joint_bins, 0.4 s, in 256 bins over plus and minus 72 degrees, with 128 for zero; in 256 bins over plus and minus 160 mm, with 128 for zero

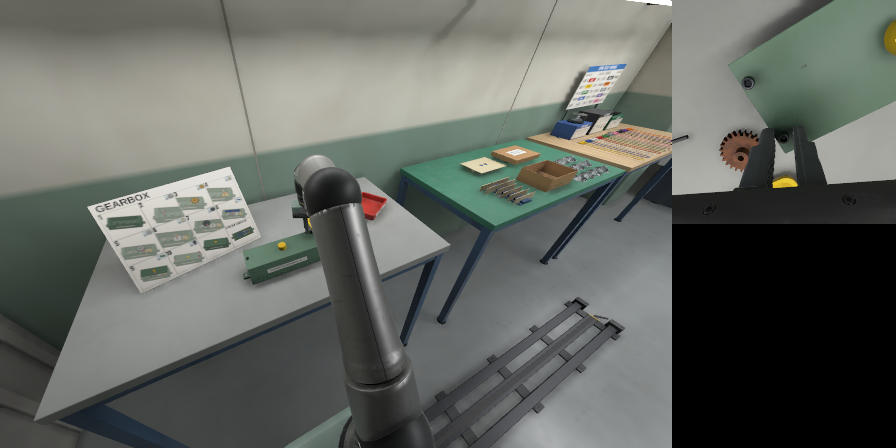R joints 6 41 -6 75 4 64 12, 648 -102 94, 0 0 -100, 41 91 0, 16. Torso joints 487. Base. Camera 10 112 650, 70 -35 -62, -45 -90 0

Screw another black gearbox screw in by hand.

140 128 148 128 113 128 46 37 128 128 128 128
